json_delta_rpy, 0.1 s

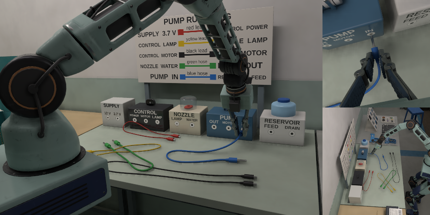R 714 -48 62, 40 12 -91, 30 -96 0, 15. Base. Camera -185 -524 416, 70 67 -25, 68 -73 -6

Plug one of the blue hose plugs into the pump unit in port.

{"arm": {"position": {"x": 4.0, "y": 1.1, "z": -0.1}, "grip": 0.00}}
